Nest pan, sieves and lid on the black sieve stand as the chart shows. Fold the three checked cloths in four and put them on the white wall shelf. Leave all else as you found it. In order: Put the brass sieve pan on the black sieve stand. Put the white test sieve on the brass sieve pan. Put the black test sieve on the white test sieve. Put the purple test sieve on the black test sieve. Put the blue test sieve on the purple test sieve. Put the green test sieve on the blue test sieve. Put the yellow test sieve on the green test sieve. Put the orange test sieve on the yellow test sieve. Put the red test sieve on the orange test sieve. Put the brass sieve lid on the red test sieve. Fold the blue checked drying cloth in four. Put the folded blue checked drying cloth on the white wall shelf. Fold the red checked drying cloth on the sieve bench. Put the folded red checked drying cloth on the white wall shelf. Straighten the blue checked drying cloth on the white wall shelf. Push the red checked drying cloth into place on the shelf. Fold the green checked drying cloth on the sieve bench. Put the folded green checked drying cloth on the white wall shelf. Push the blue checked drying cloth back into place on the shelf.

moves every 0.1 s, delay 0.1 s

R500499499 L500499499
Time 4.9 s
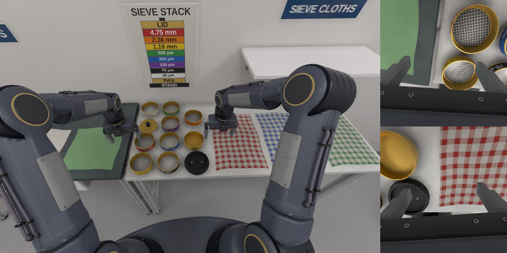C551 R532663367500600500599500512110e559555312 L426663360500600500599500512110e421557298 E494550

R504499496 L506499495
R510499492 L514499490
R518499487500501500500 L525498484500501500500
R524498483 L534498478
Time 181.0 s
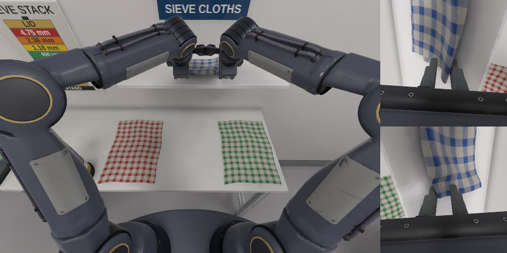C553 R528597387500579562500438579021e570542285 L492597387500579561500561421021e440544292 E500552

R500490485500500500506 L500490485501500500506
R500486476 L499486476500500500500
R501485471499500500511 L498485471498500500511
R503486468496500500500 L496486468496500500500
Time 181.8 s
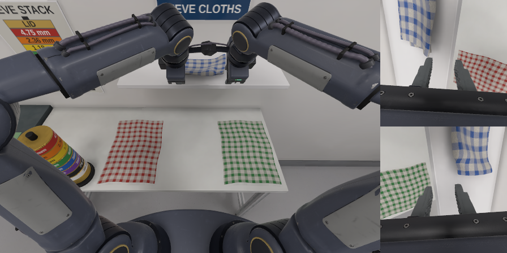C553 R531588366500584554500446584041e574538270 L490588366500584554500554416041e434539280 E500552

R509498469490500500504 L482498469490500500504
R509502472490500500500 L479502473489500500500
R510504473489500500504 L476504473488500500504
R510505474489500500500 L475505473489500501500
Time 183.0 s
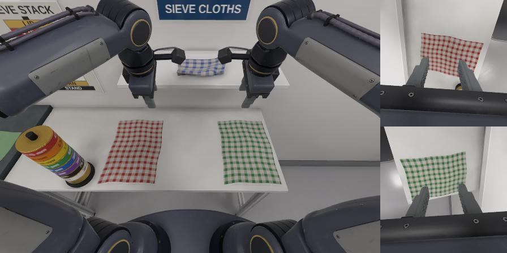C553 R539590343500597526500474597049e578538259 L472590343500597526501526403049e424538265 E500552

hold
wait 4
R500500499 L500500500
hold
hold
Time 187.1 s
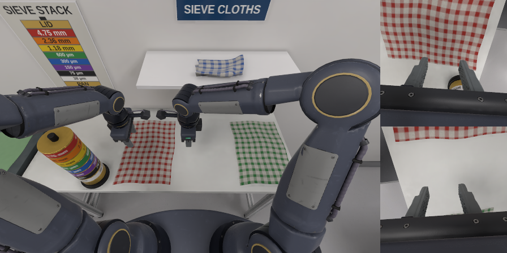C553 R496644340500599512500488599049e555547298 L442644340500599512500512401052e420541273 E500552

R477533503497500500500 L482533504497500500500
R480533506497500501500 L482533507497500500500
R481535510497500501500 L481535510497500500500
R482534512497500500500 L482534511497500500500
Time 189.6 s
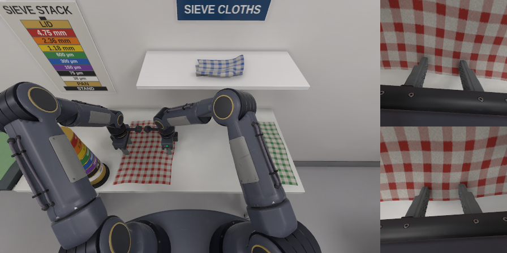C553 R474690357500600500500500600049e528583325 L422690357500600500500500400052e413569310 E500552

L501502499500500500496
L501502499500500500509
hold
hold
hold
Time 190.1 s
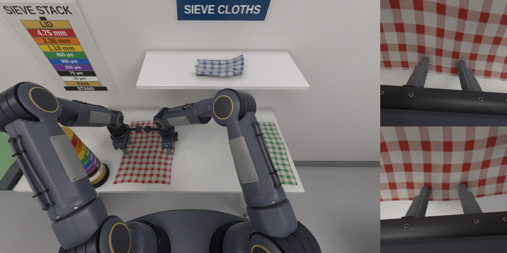C553 R474690357500600500500500600049e528583326 L422690357500600500500500400048e413569310 E500552

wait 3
L501502499
hold
hold
R501502499500500500494 L501502499500500500492
hold
hold
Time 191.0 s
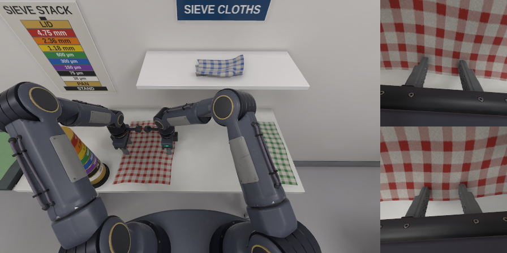C553 R474690357500600500500500600049e528584326 L422690357500600500500500400050e413569310 E500552

hold
hold
hold
R501502499500500500493 L501502499500500500494
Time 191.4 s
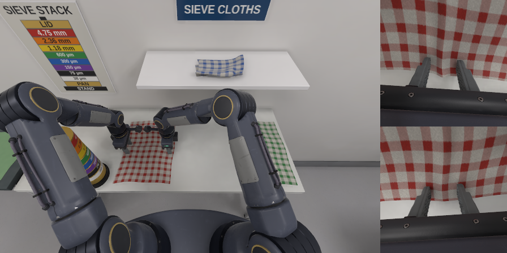C553 R474690357500600500500500600043e528584326 L422690357500600500500500400043e413569310 E500552

hold
hold
hold
R501502499500500500494 L501502499500500500493
hold
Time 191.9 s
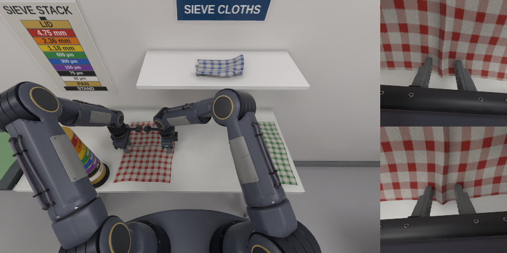C553 R474690358500600500500500600031e528584326 L422690358500600500500500400031e413569310 E500552

hold
hold
R501502498500500500493 L501502498500500499494
hold
hold
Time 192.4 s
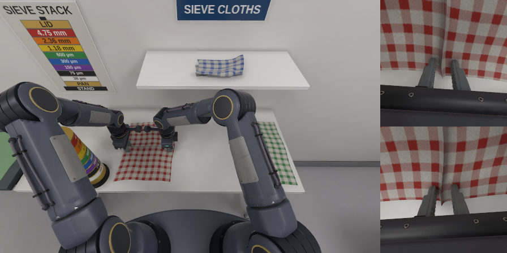C553 R474690357500600500500500600024e528584326 L422690357500600500500500400024e413569310 E500552

hold
R501502499500500500494 L501502499500500500493
hold
hold
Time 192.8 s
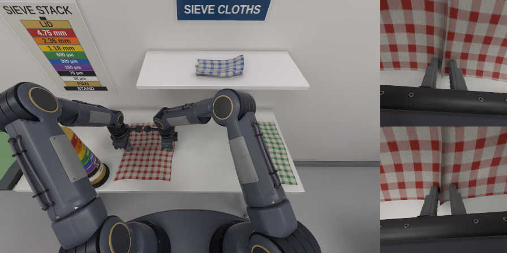C553 R474690358500600500500500600018e527584326 L422690358500600500500500400018e413569310 E500552

hold
R501502499500500500493 L501502499500500500493
hold
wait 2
R501502498500500501496 L501502498500500500496
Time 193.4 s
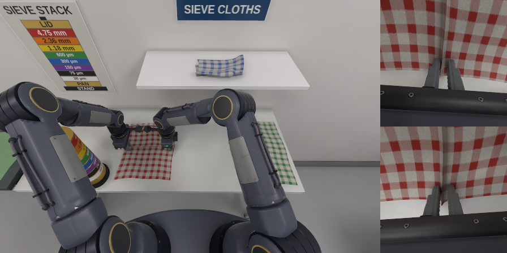C553 R474690358500600500500500600012e527584326 L422690358500600500500500400012e413569310 E500552

hold
R501502499
hold
R501502499500500500495
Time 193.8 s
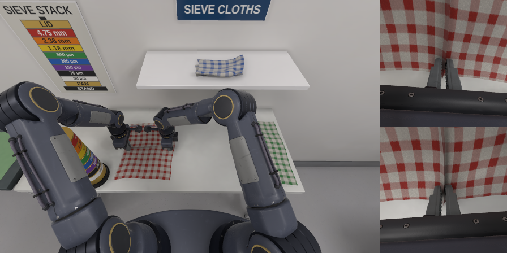C553 R474690357500600500500500600006e528583326 L422690357500600500500500400007e413569310 E500552

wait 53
R501501499 L501501499
R501500499 L501500499
L501500498500500500495
hold
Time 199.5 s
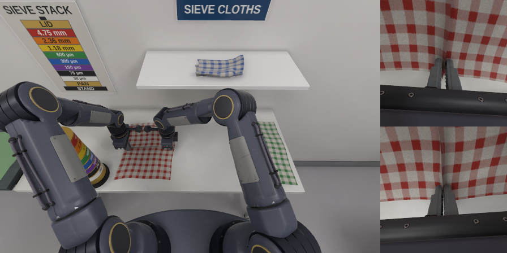C553 R474690357500600500500500600002e528583325 L422690357500600500500500400006e413569310 E500552

hold
hold
hold
hold
R503493498503500500500 L502493498502500500500
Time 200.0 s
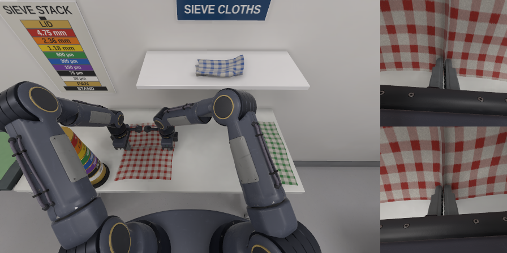C553 R474690357500600500500500600002e528583325 L422690357500600500500500400002e413569310 E500552

R505485497506500500500 L504485497505500500500
R507477496508500500500 L508476496508500500500
R510471496509500500500 L510471496510500500500
R514470497510500500500 L513471497510500500500
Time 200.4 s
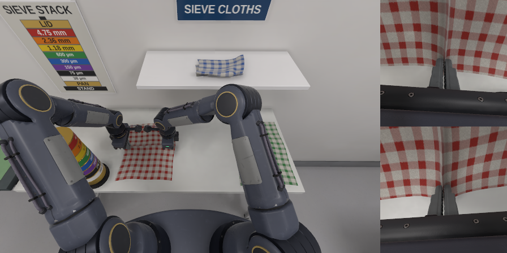C553 R476684356500600508500492600002e529576322 L424684356500600507500507400002e414563305 E500552

R517472499510500500500e512472483 L516472500510500500500
R519474502509500499500 L519474502509500500500
R521475503508500499500 L522474503508500500500
R522476502507500500500 L522476503508500500500
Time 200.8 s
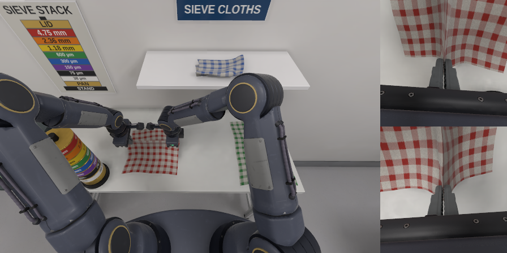C553 R482672357500598522500478598002e534563314 L430672357500598522501522402002e418553296 E500552

R523475503508500500500 L523475503508500500500
R522476503508500500500 L522476502508500500500
R523476503508500500500 L522476503508500500500
R524477503508500500500 L524477503508500500500
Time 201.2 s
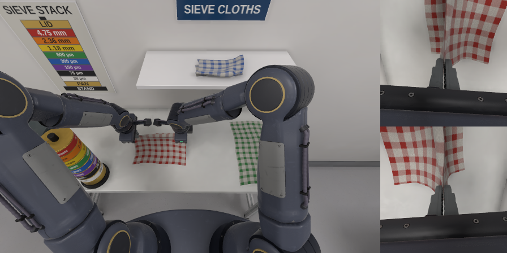C553 R493660358500594534500466594002e542551304 L441660358500594535501535406002e426545288 E500552

R525479504508500499500 L526479503508500500500
R527483503506500499500 L527483503506500500500
R529487503504500500500 L528486504504500500500
R530489504503500500500 L530489504503500500500
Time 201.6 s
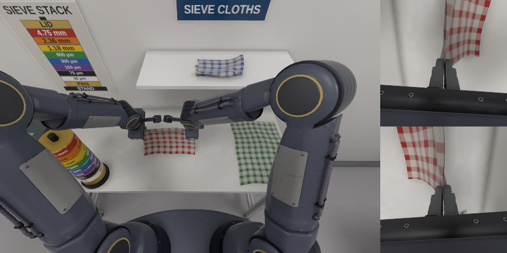C553 R502652360500590543499457590002e547547298 L451652360500590543501543410002e431542285 E500552

R531491504503500500500 L531491504503500500500
R531492504504500500500 L531491504504500500500
R529492503504500500500 L529491503504501500500
R524493502 L524493502503501500500
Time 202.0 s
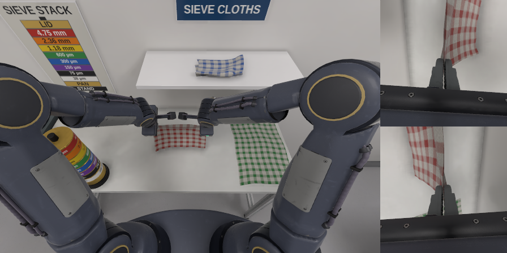C553 R516648362500588548499452588002e555543292 L464648362500588548501548412002e439541285 E500552

R516495502501500500500 L516496502
R508497501501501500500 L507498501501500500500
hold
hold
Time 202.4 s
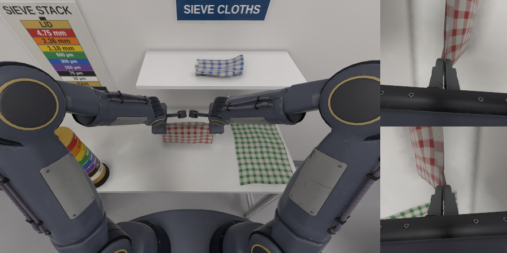C553 R523646363500587550500450587002e560542289 L471646363500587550500550413002e443540286 E500552

L500499499
hold
hold
hold
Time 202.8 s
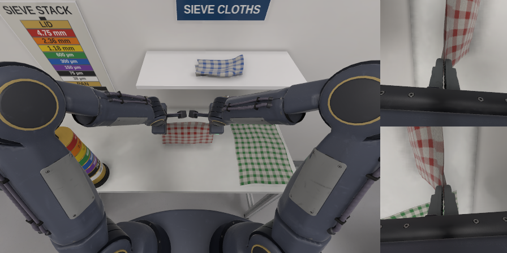C553 R523646363500587550500450587002e560542289 L471646363500586550500550414002e443540286 E500552

hold
hold
hold
hold
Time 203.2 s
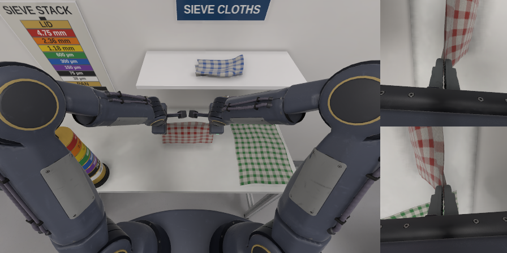C553 R523646363500587550500450587002e560542289 L471646363500586550500550414002e443540286 E500552

hold
R500502494 L500502494
R500505488499499500500 L500505488499500500500
R500507483 L500507483
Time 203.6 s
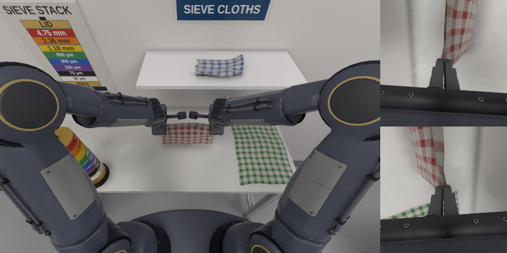C553 R523647362500587550500450587002e559542289 L471647362500587550500550413002e443540285 E500552

R500509480499500500500 L500509480498500500500
R500511479498501500500 L500511478
R500512480498500500500 L500512479498500500500
R501514480498500500500 L500514480498500500500
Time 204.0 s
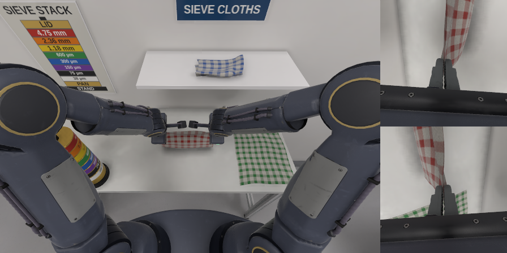C553 R523652354500588547500453588002e558541288 L471652354500588548500548412002e445539283 E500552

R500515480498500500500 L500515481498500501500
R500515481498500500500 L500516482498500500500
R500516482498500500500 L500516482498500500500
R500516483498500500500 L500516482498500500500
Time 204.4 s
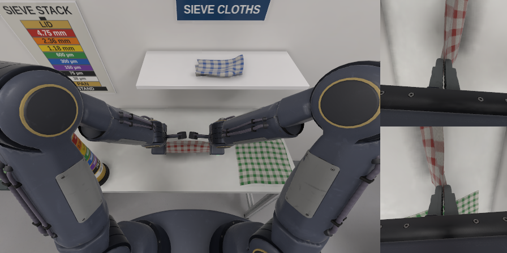C553 R523658346500589545500455589002e555541288 L471659346500589545500545411002e451539284 E500552

R500516482498500500500 L500516483498500500500
R500517482498500500500 L500517482498500500500e530505501
R500516483498500500500 L500517481498500501500e510505509
R500516482498500500500 L499517481498499500500e489506518
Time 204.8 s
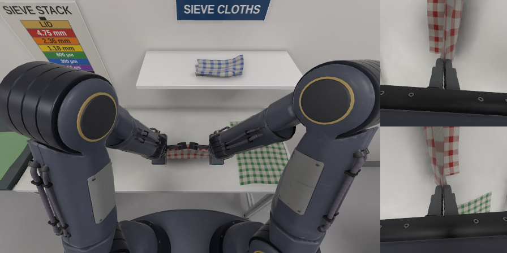C553 R523666338500591542500458591002e551542291 L471666338500591542500542409002e462540284 E500552

R499516482498500500500 L499516483498499499500e482507521
R500516482498500500500 L500516483498500500500
R501516482498500500500 L500516483
R500515482498500500500 L500515482498500500500
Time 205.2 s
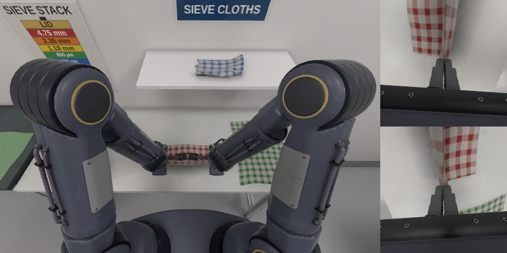C553 R523674330500592539500461592002e548546298 L471674330499592539500539408002e456545294 E500552

R500516482498500500500 L500515482
R500515482 L500515482498500500500
R500516481498500500500 L500516481
R500515482498500500500 L500515482498500499500
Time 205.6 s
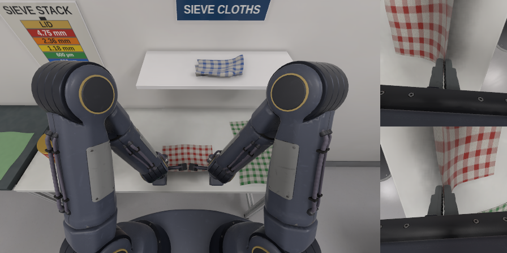C553 R523680323500593537500463593002e547551303 L471681323499593537500537407002e454549301 E500552

R500515482498500500500 L500514482498500499500
R500512485 L500511485
R500508490499500500500 L500508490499500500500
R500503494 L500504494
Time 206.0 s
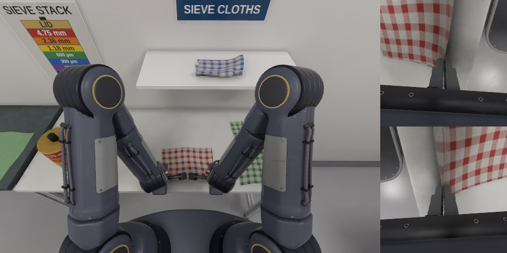C553 R523686316500594534500466594002e546557311 L471686316500594535501535406002e453556309 E500552

R500500498
hold
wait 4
L499500500
hold
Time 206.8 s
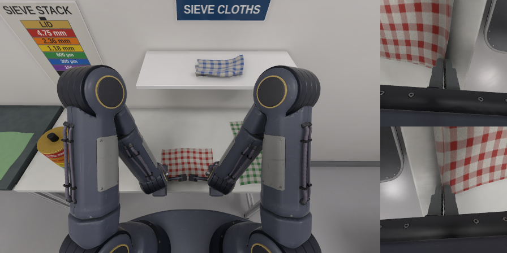C553 R523687316500594534500466594002e546559312 L471687316500594534501534406002e454557310 E500552

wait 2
R500500499500500500522 L500500499500500500522
hold
L500499499
hold
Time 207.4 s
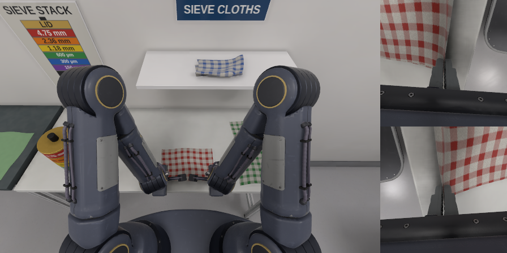C553 R523687316500594534500466594012e546559312 L471687316500594534501534406008e453557311 E500552

hold
hold
hold
hold
R501494494500500500504 L500494494500500500504e505494493
